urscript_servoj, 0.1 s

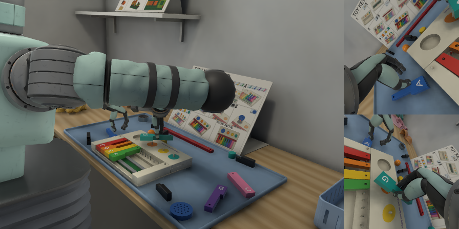R joints 84 46 -84 110 67 -57 64, 480 -6 82, 1 0 -100, 68 73 0, 9, tips 12 28 105, 17 49 106, 3 51 105. L joints 44 63 -54 130 55 -93 102, 442 198 49, 0 0 -100, -100 1 0, 25, tips 13 -20 104, 18 -58 105, 3 -58 106. Torso joints 218. Base. Camera -96 -758 474, 61 72 -32, 77 -64 4
servoj([1.4665, 0.7976, -1.4625, 1.9141, 1.1637, -0.9949, 1.1227]) # right
rq_move(226) # right
set_thumb([0.012, 0.028, 0.105]) # right
set_index([0.017, 0.049, 0.106]) # right
set_middle([0.003, 0.051, 0.105]) # right
servoj([0.7692, 1.1013, -0.9418, 2.2714, 0.9604, -1.6181, 1.7876]) # left
rq_move(175) # left
set_thumb([0.013, -0.020, 0.104]) # left
set_index([0.018, -0.058, 0.105]) # left
set_middle([0.003, -0.058, 0.106]) # left
set_torso([0.218])
set_base([0.000, 0.000, 0.0000])

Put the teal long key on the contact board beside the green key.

servoj([1.4907, 0.8668, -1.5242, 2.0110, 1.3014, -0.8052, 0.7004]) # right
rq_move(255) # right
set_thumb([0.015, 0.046, 0.098]) # right
set_index([0.017, 0.037, 0.101]) # right
set_middle([0.003, 0.046, 0.103]) # right
servoj([0.7679, 1.0991, -0.9436, 2.2683, 0.9575, -1.6164, 1.7862]) # left
rq_move(174) # left
set_middle([0.003, -0.058, 0.105]) # left
set_torso([0.219])
set_base([0.000, 0.000, 0.0001])
